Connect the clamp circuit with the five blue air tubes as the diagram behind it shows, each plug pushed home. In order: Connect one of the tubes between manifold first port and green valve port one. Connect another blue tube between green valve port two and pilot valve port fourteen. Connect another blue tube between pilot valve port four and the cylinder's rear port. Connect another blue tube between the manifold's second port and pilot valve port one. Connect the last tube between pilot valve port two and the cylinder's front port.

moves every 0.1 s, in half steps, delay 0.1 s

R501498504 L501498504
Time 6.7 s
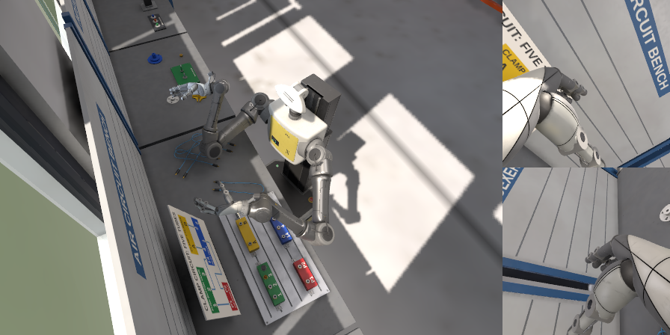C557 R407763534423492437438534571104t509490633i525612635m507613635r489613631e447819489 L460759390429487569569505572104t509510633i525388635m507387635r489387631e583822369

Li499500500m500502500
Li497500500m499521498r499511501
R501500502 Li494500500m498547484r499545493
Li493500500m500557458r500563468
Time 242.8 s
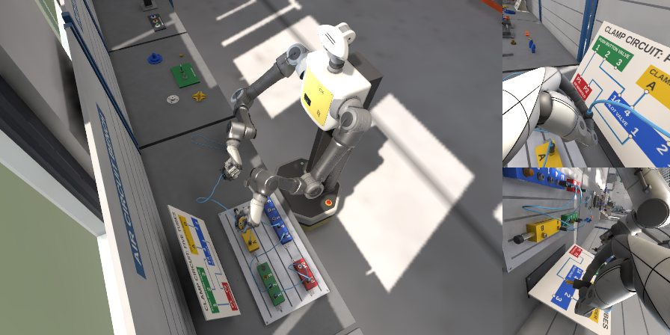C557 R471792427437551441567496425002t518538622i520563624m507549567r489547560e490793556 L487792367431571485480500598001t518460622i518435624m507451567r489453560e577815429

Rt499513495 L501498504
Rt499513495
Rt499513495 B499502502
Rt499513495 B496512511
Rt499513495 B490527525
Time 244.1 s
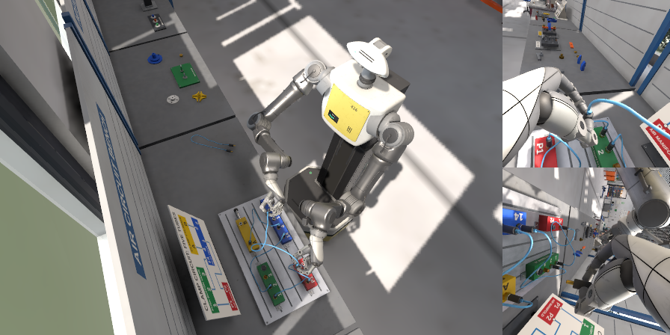C557 R522792379450551429580496441002t518538622i520563624m507549567r489547560e513793510 L550792324435570472460500592001t518460622i518435624m507451567r489453560e624814404

Rt499513495
Rt499513495
Rt499513495
Rt499513495 L510498498
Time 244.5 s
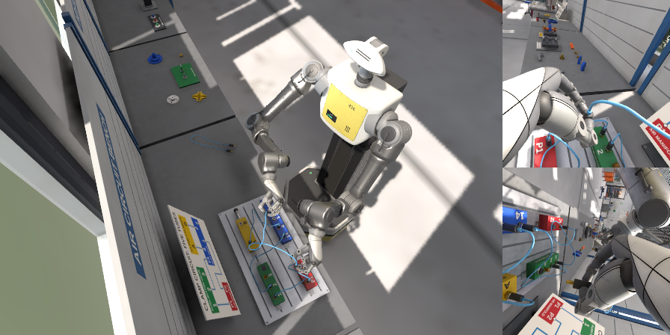C557 R519792380451551429580495441002t518538622i520563624m507549567r489547560e512793510 L548792325435571471460500592001t518460622i518435624m507451567r489454560e623815404

Rt499513495
Rt499513495
Rt499513495
Rt499513495
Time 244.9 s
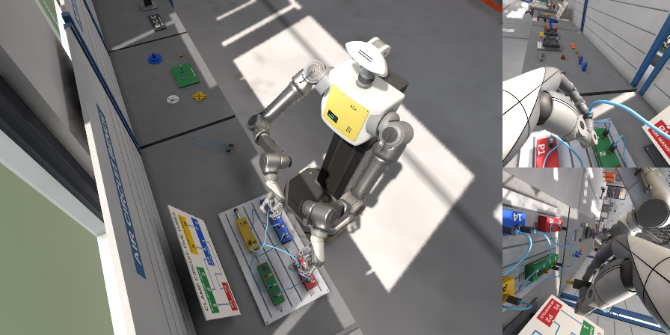C557 R520792379451551429580496441002t518538622i520563624m507549567r489547560e513793510 L549792325435571471460500592001t518460622i518435624m507451567r489454560e624815404

Rt499513495
Rt499513495
Rt499513495
Rt500513495
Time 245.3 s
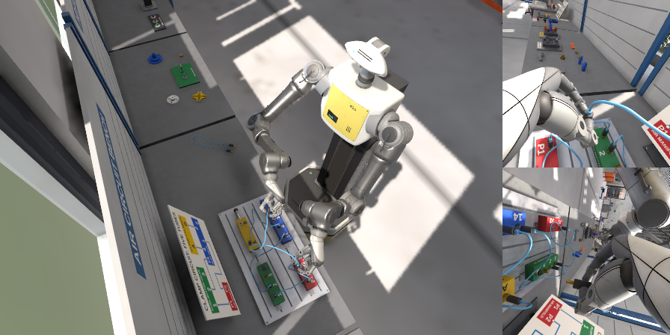C557 R520792379451551429580496441002t518538622i520563624m507549567r489547560e512793510 L549792325435571471460500592001t518460622i518435624m507451567r489454560e624815404

Rt500513495
Rt500513495 L504502505500502500500
Rt500513495 L508512510500504500500e519508504
Rt500513495 L516530520500510500500e545518506
Rt500513495 L527558530501516502500e570530520
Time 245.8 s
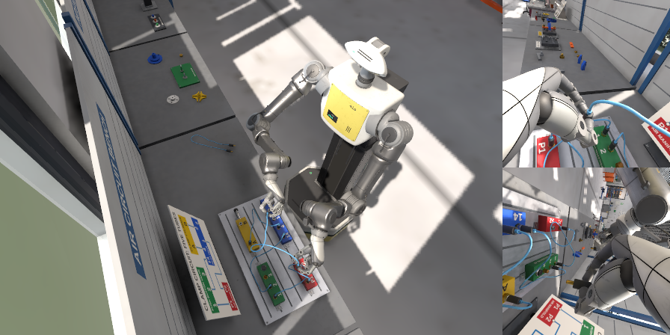C557 R520792379451551429580496441002t518538622i520563624m507549567r489547560e513793510 L550795327434571474463500593001t518460622i518435624m507451567r489454560e628816405

Rt500513495 L533582536501522502500
Rt500513495 L534600538501526502500t502486493
Rt500513495 L530602533501526502500t502486494i502511496
Rt500513495 L522592524501520502500t502484493i502514494m500501500e571520535
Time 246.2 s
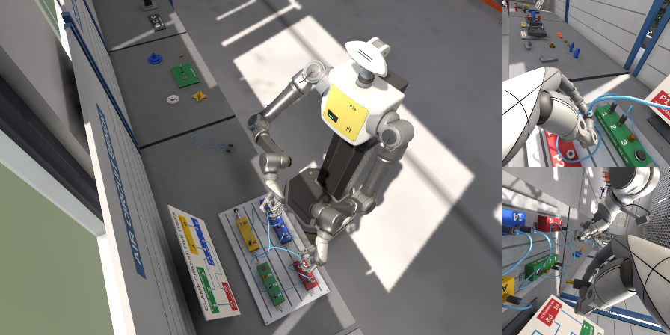C557 R520792379451551429580496441002t518538622i520563624m507549567r489547560e512793510 L556815334430570485479499598001t518460622i518435624m507451567r489454560e646824414

Rt500513495 L515570516501512502500t502481491i503517492e547510523
Rt500513495 L507544508t502481491
Rt500513495 L502522506500502500500t502486494i502512495
Rt500513495 Lt502487494i502511495
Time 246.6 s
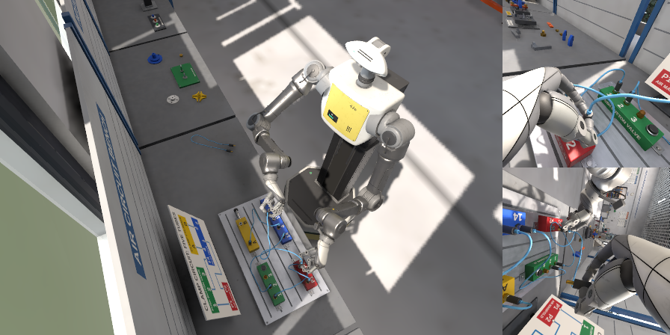C557 R520792379451551429580496441002t518538622i520563624m507549567r489547560e512793510 L558826336429570490484499599000t518460622i518435624m507452567r489454560e653826418

Rt500513495 Lt502486494
Rt500513495 Lt502486494
Rt500513495
Rt500513495
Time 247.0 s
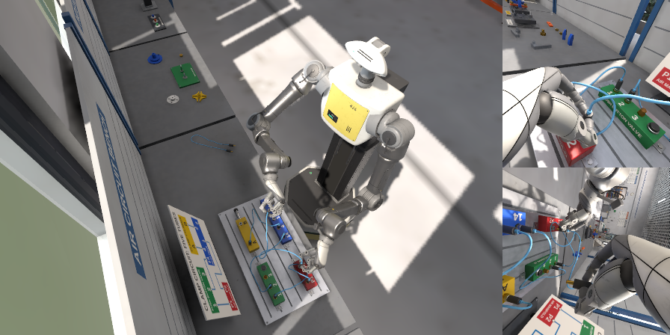C557 R520792379451551429580496441002t518538622i520563624m507549567r489547560e513793510 L558826336429570490484499599001t518460622i518435624m507452567r489454560e653826418

Rt500513495 L501498502
Rt500513495 L501500502502500499500
Rt500513495 L501506502504500499500
Rt500513495 L501508502
Rt500513495i501488494 L501510504502500499500
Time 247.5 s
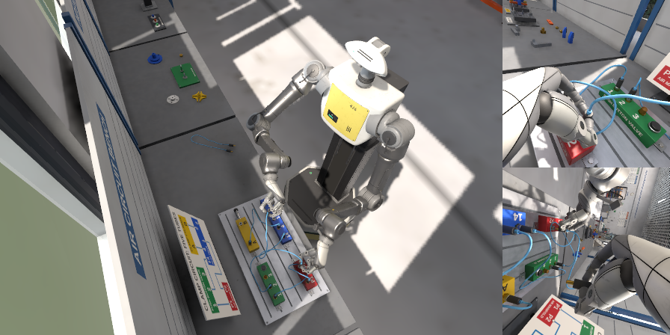C557 R520792379451551429580496441002t518538622i520563624m507549567r489547560e513793510 L558827336430571491484497599001t518460622i518435624m507452567r489454560e653826418

Rt500513495 L501508504
Rt500513495 L501508502
Rt501513495 L501510502
Rt500513495 L501512502
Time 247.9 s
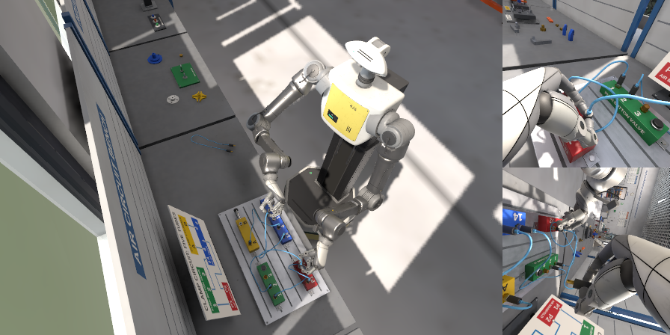C557 R520792379451551429580496441002t518538622i519563624m507549567r489547560e513793510 L558829336430571491485497599000t518460622i518435624m507452567r489454560e653826419

Rt500513495 L501514502t502485493i502513494
Rt500513495 L498516501t502482492i503516493
Rt500513495 L499514503t503480490i504518491
Rt500513495 L501512504t503477489i504521490
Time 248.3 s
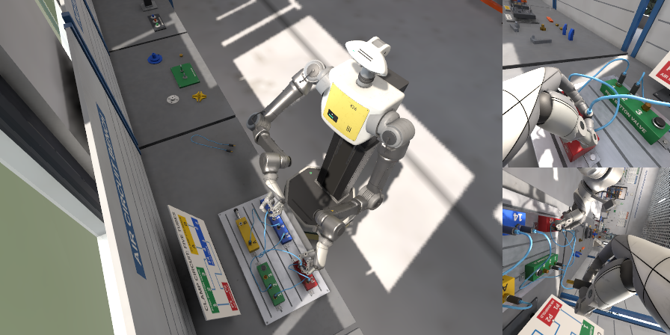C557 R520792380451551429580496441002t518538622i519563624m507549567r489547560e513793510 L558831336430571491485497599000t518460621i521435624m507452567r489454560e653826419

Rt500513495 Lt503475487i502523487
Rt500513495 Lt504472486i501525486
Rt500513495 L500504500t504472486
Rt500513495 L501500502t504472486i504525486
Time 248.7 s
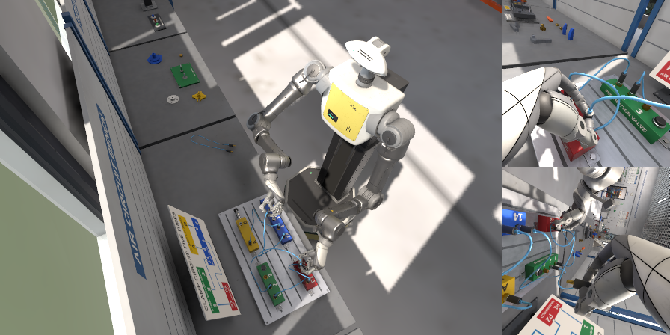C557 R520792380451551429580496441002t518538622i519563624m507549567r489547560e512793510 L558831336430571491485497599000t518460622i519435624m507452567r489454560e653826419

Rt500513495 L501498504t505472485
Rt500513495 Lt504472485
Rt500513495 Lt504472484
Rt500513495 Lt504472484
Rt500513495 Lt504472484
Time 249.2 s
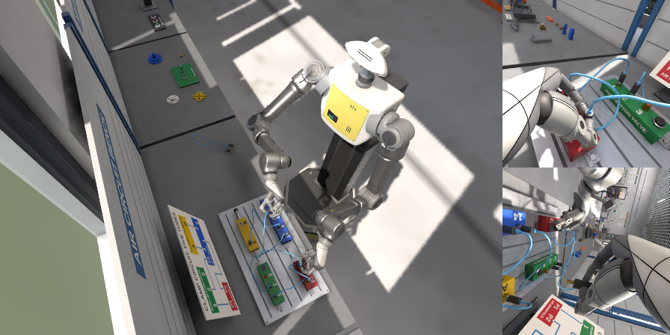C557 R520792379451551429580496441002t518538622i519563624m507549567r489547560e512793510 L558831336430571491484497599000t518460622i518435624m507452567r489454560e653826419

Rt500513495 Lt502485494i502514494
Rt500513495 L501500502t500500501i500501500
Rt500513495 Lt500501500i500499500
Rt500513495 L499498503
Rt500513495 L499492503t500501499i500499500
Rt500513495 L500480500498500501500i500499500
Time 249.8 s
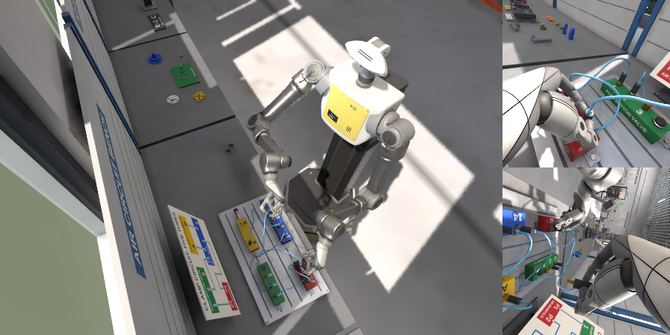C557 R520792379451551429580496441002t518538622i519563624m507549567r489547560e513793510 L558831336430571491484497599004t518462622i518433624m507452567r489454560e653826419

Rt500513495 L502472499496500501500t499505500i499495500m500500501r500500501
Rt500513495 L502468499494500500500t499507500m500501506r500502505
Rt500513495 L501474502i500498500m500502508r500503507e501496487
Rt500513495 L501486502498500501500m500502508r500502507e502498489
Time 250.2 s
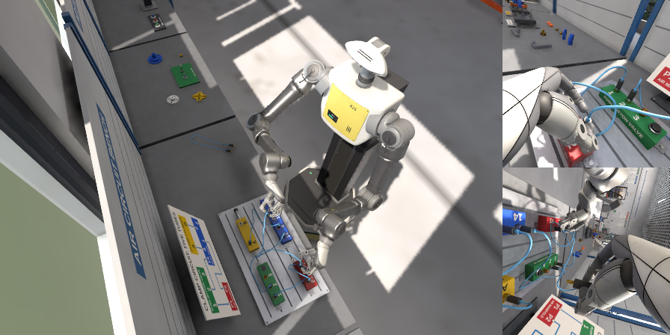C557 R520792379451551429580496441002t518538622i519563624m507549567r489547560e512793510 L558825335430570489484500599011t517468622i518429624m507453573r489456565e653826418

Rt500513495 Lm500500506r500501506e500500496
Rt500513495 Lt500499500m500499504
Rt500513495 Lt500499500
Rt500513495 L499498503t500497500i500504499m499500502r500500501
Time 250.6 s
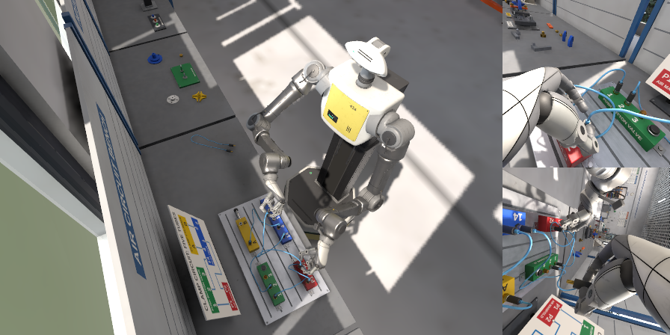C557 R520792379451551429580496441002t518538622i519563624m507549567r489547560e512793510 L558825335429570489484500599011t517469622i518429624m507453579r489457571e653826417

Rt500513495 L497500503t501496500i501506499
Rt500513495 L497500503t501496500i501505500
Rt500513495 Lt501496500i501505500
Rt500513495 Lt501496500i500505500
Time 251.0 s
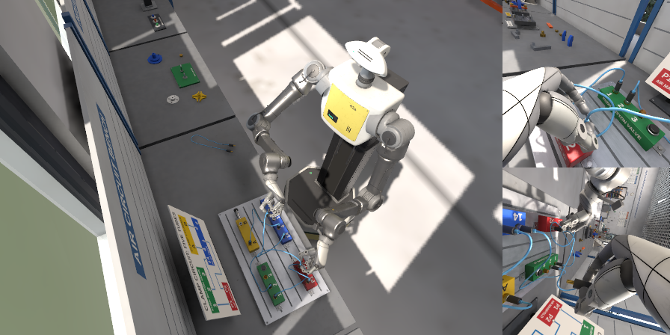C557 R520792379451551429580496441002t518538622i519563624m507549567r489547560e512793510 L558825335429570489484500599004t517464622i519435624m506453580r489457571e653826417

Rt500513495 Lt501496500i500505500
Rt500513495 Lt501496500i500505500
Rt500513495 L501500502t501496500i501505500
Rt500513495 L501504502t501496501i501505500
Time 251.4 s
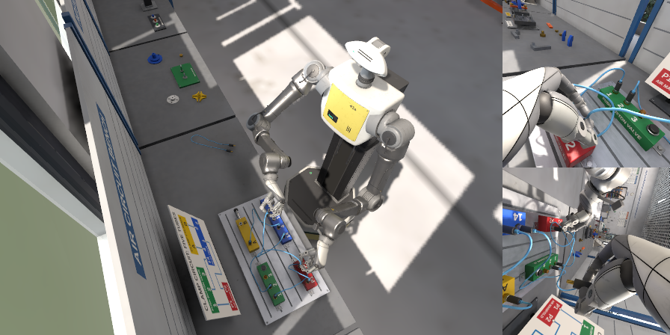C557 R520792379451551429580496441002t518538622i519563624m507549567r489547560e512793510 L558825335429570489484500599000t518459622i519441624m506453580r489457571e653826417

Rt500513495 L501506504t501496500i501505499
Rt500513495 L503510503t500495498i500505497
Rt500513495 L503516503t501494498i501507497m500500498r500500499
Rt500513495 L503524501r500500498
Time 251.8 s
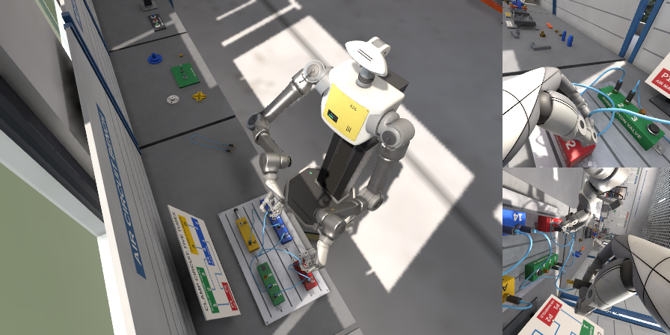C557 R520792380451551429580496441002t518538622i519563624m507549567r489547560e512793510 L558826336429570489485500599000t518459622i520442624m506453580r489457571e653826418

Rt500513495 L501532502i501507497m500500497
Rt500513495 L500538500r500499498
Rt500513495 L498538501
Rt500513495 L498540501
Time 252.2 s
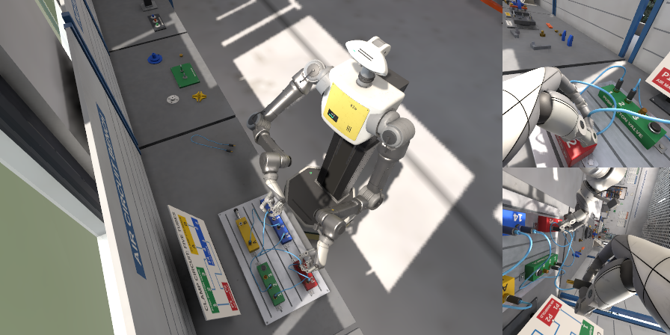C557 R520792380451550429580496441002t518538622i519563624m507549567r489547560e512793510 L558827336428569488485501599000t518458621i520441623m506453577r489456568e653826419

Rt500513495 Lt501492499i501509497m500500499r500500499
Rt500513495 L499534498503500497500
Rt500513495 L500526500t501491498i501511496m500500498r500500499
Rt499513495 L500518500
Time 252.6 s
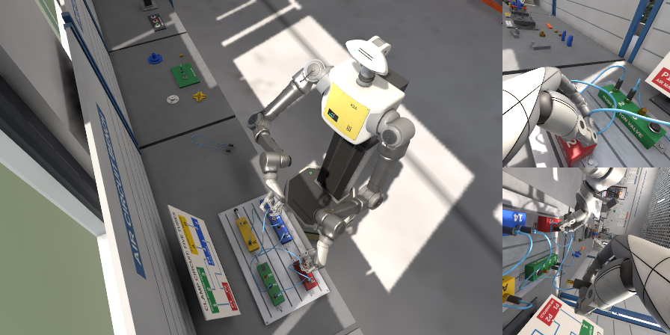C557 R520792380451550429580496441002t518538622i519563624m507549567r489547560e512793510 L558827336429569488485501599000t518458621i520441623m506453576r489456567e653826419

Rt499513495 L500510500t501489498i501512496r500500499
Rt499513495 L501506502t501488497i502512495r500500499
Rt499513495 Lt501487496i502513494m500499499r500500499
Rt499513495 L501508502t501486495r500500499
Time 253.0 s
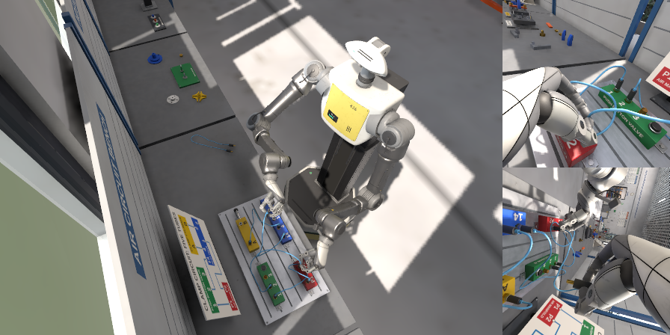C557 R520792379451551429580496441002t518538622i519563624m507549567r489547560e512793510 L558827335429570489485500599000t518459622i519442624m507453574r489456566e653826419

Rt499513495 Lt502486495i503514493
Rt499513495 Lt502485494i503515492m500500499r500500499
R504504505t499513495 L501504502t501487495i502512493m501500500
R509514512500502500500t499513495 L499500503500500500500t500497498i501502497m500500502r500500502
R518532523499504498500t499513495 L499496503t499508500i499490500r500501505
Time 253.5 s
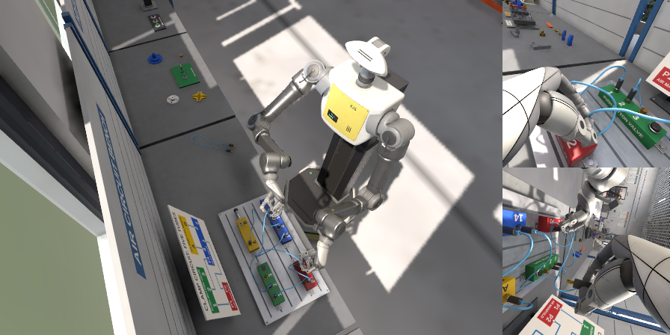C557 R521793380450551430580496440002t518538622i519563624m507549567r489547560e513794511 L558827335429570489485500599000t518459622i519442623m507453574r489456566e653826419

R528554534497506499500t499513495 Lt498512500i498486500m500500502r500501506
R534576543497506499500t499513495 Lt498513501i498486501m500500502
R537592546497508499500t500514495i503486493 L501496504t499506500i499494500m500500502
R531598542497508497500t499513495i502487493 L503494503t500502500m500500504
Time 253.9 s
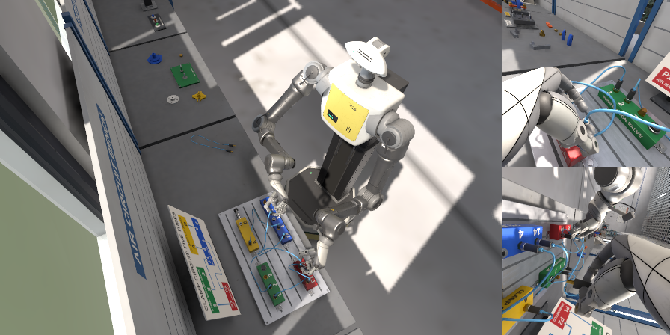C557 R527808388448550431577494437002t518538622i520563624m507549567r489547560e523807519 L558827336429570489485500599015t516471622i518427624m507453577r489457572e653826419

R525592531497506499500t500514495i502486493 L505490502
R516572520498504501500t499513495i501488493 L507478502499504498500e507492480
R508548510t499513495 L510462503500508496500e513486463
R504528505t500513495 L507442502502518489500
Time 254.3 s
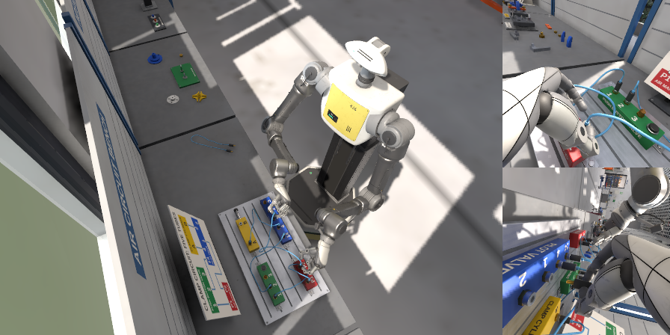C557 R530823392446550432575492435002t518538622i519563624m507549567r489547560e534816526 L559823336430571491487500599015t516471622i518427623m507453580r489457572e655825415

Rt499513495 L501426502501530480500
R501502502t499513495 L491418499500542472500
Rt499513495 L480416499498550467500
Rt499513495 L471414498495554464500
